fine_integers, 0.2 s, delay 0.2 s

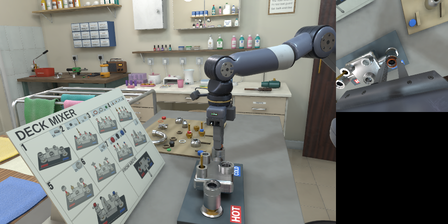R 577 416 106, 0 0 -100, -7 -100 0, 27. Base. Camera 476 1126 416, 33 -90 -28, -94 -33 -4
57695,41635,10627,31390,-1169,55,2703,0,0,0

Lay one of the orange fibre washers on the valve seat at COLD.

57715,41636,10181,31388,-1172,52,2223,0,-18,0
